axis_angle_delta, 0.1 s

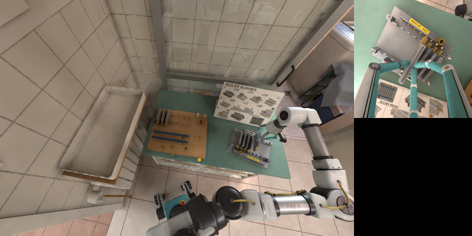R 264 -657 158, -1 0 -100, 69 72 0, 8, tips 0 -14 200, 6 6 198, -7 6 198. Base. Camera 156 -36 991, 47 -18 -86, -36 -93 -1

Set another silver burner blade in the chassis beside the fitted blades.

position: -0.9 -1.1 -3.4; rotation: -0.04 -0.14 -0.99 3.0; gripper: 0.8; thumb: 0.0 0.2 -0.1; index: 0.1 -0.2 0.0; middle: -0.1 -0.1 0.1
base: 0.0 0.0 0.0
